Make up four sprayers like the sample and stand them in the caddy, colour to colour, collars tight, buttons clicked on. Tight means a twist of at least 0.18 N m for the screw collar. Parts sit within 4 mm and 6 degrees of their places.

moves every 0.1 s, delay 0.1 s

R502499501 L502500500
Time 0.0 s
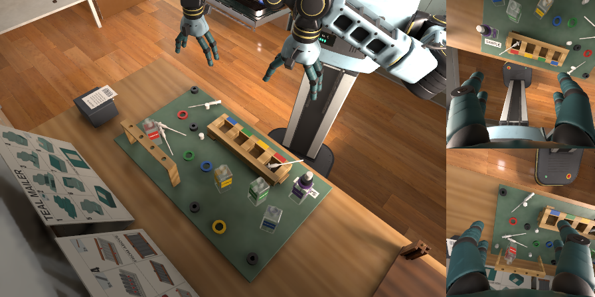C557 R479647443500600500586500449112t519434631i519566631m481566631r481434631e497589517 L546626384500600500414500551112t519566631i519434631m481434631r481566631e614601365

B504498496
B514494484
R500500500 L500500500 B526488469
B537483455
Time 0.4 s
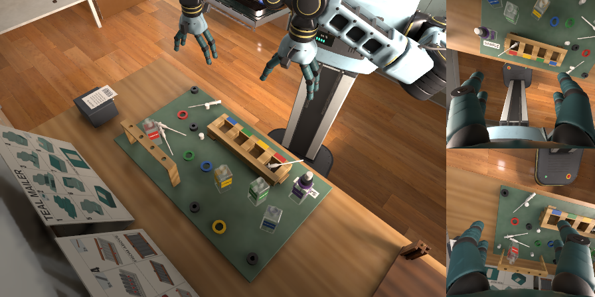C557 R475646446500600500584500446112t519434631i519566631m481566631r481434631e495589519 L540625384499600500416500555112t519566631i519434631m481434631r481566631e605601362

B545479447
B548478444
B545479447
B537483455
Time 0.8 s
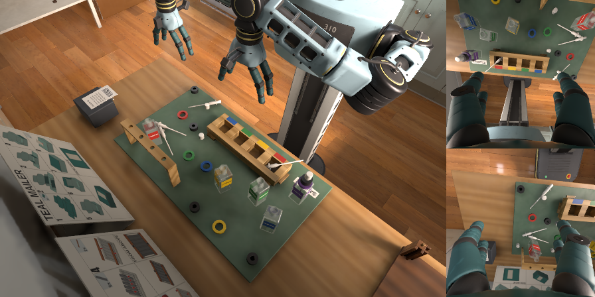C557 R454648454501600500575500433112t519434631i519566631m481566631r481434631e487589524 L508626383501600500426500567112t519566631i519434631m481434631r481566631e572601352

B527488467
L507497502 B514494483
hold
hold
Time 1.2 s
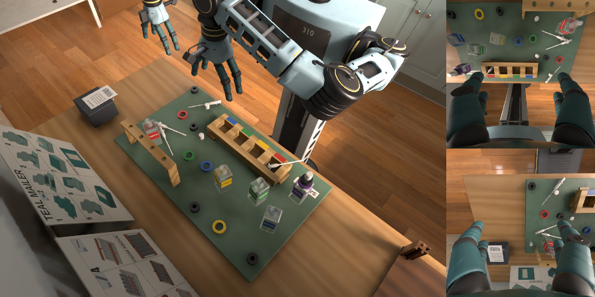C557 R447647460500600500570500429112t519434631i519566631m481566631r481434631e485589527 L497626386500600500430500571112t519566631i519434631m481434631r481566631e558601350

hold
hold
hold
hold
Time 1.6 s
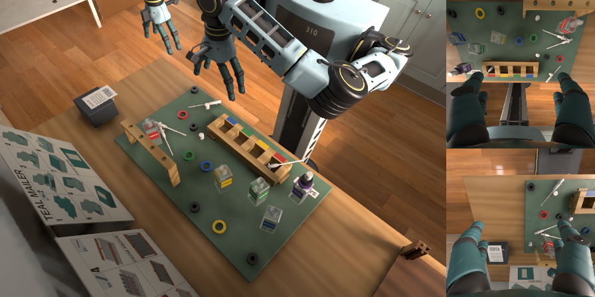C557 R448647460500600500570500429112t519434631i519566631m481566631r481434631e484589527 L497626386500600500430500571112t519566631i519434631m481434631r481566631e558601350

hold
hold
L503504497t500492500i500508500m500508500r500492500
L502509494500501500500t500488500i500512500m500512500r500488500e505500495
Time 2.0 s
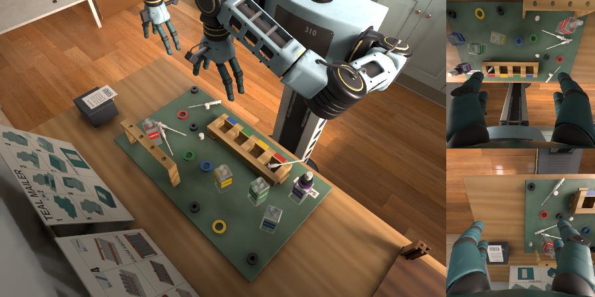C557 R448647460500600500570500429112t519434631i519566631m481566631r481434631e484589527 L498626386500600500430500571112t519564631i519435631m481435631r481565631e558601350

L502517489500502500500t500488500i500512500m500512500r500488500e509500491
L503524484500504500500t500489500i500511500m500511500r500489500e513499487
L505532478500505500500t500489500i500511500m500511500r500489500e517499484
R502499500 L506538474500507500500t500489500i500511500m500511500r500489500e520500482
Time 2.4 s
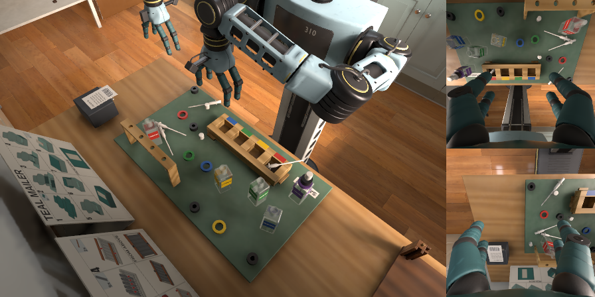C557 R448647460500600500570500429112t519434631i519566631m481566631r481434631e484589527 L498633381500600500432500574083t519549631i519450631m481450631r481550631e562601346

L506542471500508500500t500490500i500511500m500511500r500489500e519507482
L506544470500509501500t500497500i500505500m500505500r500495500e518513482
L506546469500510500500t500488499i500518499m500518499r500482499
L506546469500510500500t500497500i500504500m500504500r500496500
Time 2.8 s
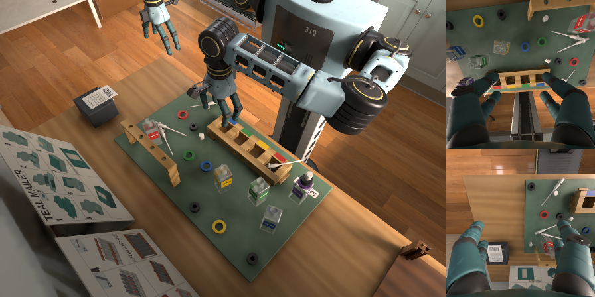C557 R448647460500600500570500429112t519434631i519566631m481566631r481434631e484589527 L499647372500600500440500580063t519539631i519460631m481460631r481540631e568604340

L506546469500511500500t500487498i500518497m500518497r500482497
L506546469500510501500t500504500i500495500m500495500r500505500
L506545470500510501500
L506544471500509501500
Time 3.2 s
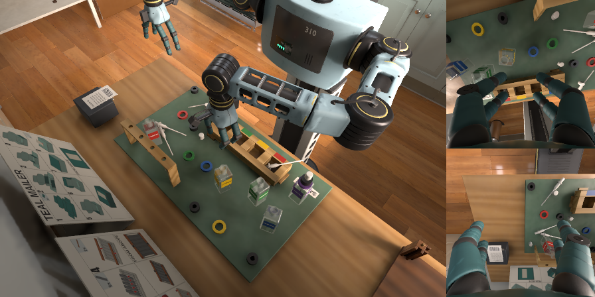C557 R448647460500600500570500429112t519434631i519566631m481566631r481434631e484589527 L501661362500600500449500586054t519536631i519466631m481466631r481534631e573611336

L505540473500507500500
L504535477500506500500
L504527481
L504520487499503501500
